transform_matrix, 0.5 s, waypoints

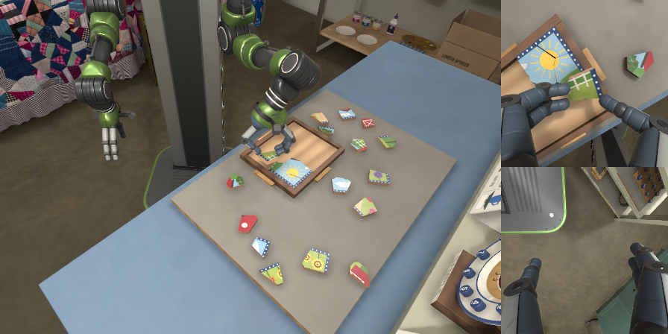R 237 -196 715, 24 4 -97, 96 12 24, 126, tips 0 -75 146, 12 74 147, -12 74 147. L 379 300 871, 23 7 -97, 16 -99 -3, 38, tips 0 28 129, 12 -27 131, -12 -27 131. Base. Camera 969 247 1496, -65 1 -76, -4 100 5
right matrix: -0.122 0.963 0.239 0.237 0.992 0.117 0.036 -0.196 0.007 0.242 -0.970 0.715; gripper: 0.126; thumb: 0.000 -0.075 0.146; index: 0.012 0.074 0.147; middle: -0.012 0.074 0.147
left matrix: 0.960 0.155 0.232 0.379 0.143 -0.987 0.068 0.300 0.240 -0.032 -0.970 0.871; gripper: 0.038; thumb: 0.000 0.028 0.129; index: 0.012 -0.027 0.131; middle: -0.012 -0.027 0.131
base: 0.000 0.000 0.000

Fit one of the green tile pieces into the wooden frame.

right matrix: -0.122 0.963 0.238 0.237 0.992 0.117 0.036 -0.196 0.007 0.241 -0.971 0.714
left matrix: 0.917 0.398 -0.003 0.365 0.398 -0.917 -0.001 0.296 -0.003 0.000 -1.000 0.857; gripper: 0.023; thumb: 0.000 0.017 0.124; index: 0.012 -0.018 0.127; middle: -0.012 -0.018 0.128
